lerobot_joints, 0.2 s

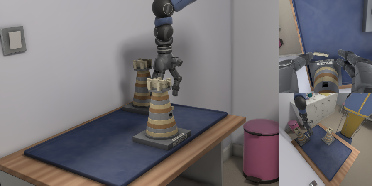R joints 105 41 -126 101 -63 6 70, 766 -304 89, -1 0 -100, 21 98 0, 74, tips 0 -49 176, 15 47 178, -15 48 178. Torso joints 703. Base. Camera -23 945 515, 58 -77 -27, -81 -58 -7
{"j1.pos": 105.0, "j2.pos": 41.2, "j3.pos": -125.9, "j4.pos": 100.9, "j5.pos": -62.9, "j6.pos": 6.2, "j7.pos": 69.7, "grip.pos": 49, "thumb_x.pos": 0.0, "thumb_y.pos": -49.4, "thumb_z.pos": 176.3, "index_x.pos": 15.2, "index_y.pos": 47.0, "index_z.pos": 178.0, "middle_x.pos": -15.2, "middle_y.pos": 47.7, "middle_z.pos": 177.8, "t1.pos": 703.3, "forward.pos": 0.0, "left.pos": 0.0, "turn_left.pos": 0.0}

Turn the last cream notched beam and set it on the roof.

{"j1.pos": 103.7, "j2.pos": 41.5, "j3.pos": -126.6, "j4.pos": 98.9, "j5.pos": -62.0, "j6.pos": 5.6, "j7.pos": 64.0, "grip.pos": 49, "thumb_x.pos": 0.0, "thumb_y.pos": -49.1, "thumb_z.pos": 176.7, "index_x.pos": 15.2, "index_y.pos": 46.7, "index_z.pos": 178.0, "middle_x.pos": -15.2, "middle_y.pos": 47.8, "middle_z.pos": 177.7, "t1.pos": 704.4, "forward.pos": 0.0, "left.pos": 0.0, "turn_left.pos": 0.0}
